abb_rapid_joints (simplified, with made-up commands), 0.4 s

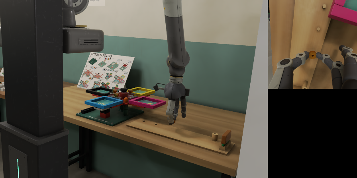R joints 29 61 -1 108 2 14 -51, 472 -237 861, 0 0 -100, 98 22 0, 20, tips 0 -22 175, 30 96 176, 0 21 178, -30 96 176. Torso joints 975. Base. Camera -595 -775 1267, 79 57 -22, 59 -80 5
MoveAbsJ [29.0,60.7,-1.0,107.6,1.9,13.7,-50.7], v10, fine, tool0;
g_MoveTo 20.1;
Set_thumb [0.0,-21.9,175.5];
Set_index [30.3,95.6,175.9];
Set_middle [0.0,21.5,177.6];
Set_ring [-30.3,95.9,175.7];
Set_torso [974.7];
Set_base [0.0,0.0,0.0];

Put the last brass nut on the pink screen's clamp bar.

MoveAbsJ [23.5,51.0,-2.8,113.6,4.3,17.9,-50.7], v200, fine, tool0;
g_MoveTo 5.5;
Set_thumb [0.0,-11.4,171.5];
Set_index [30.3,95.4,176.0];
Set_middle [0.0,5.1,171.5];
Set_ring [-30.3,94.1,176.6];
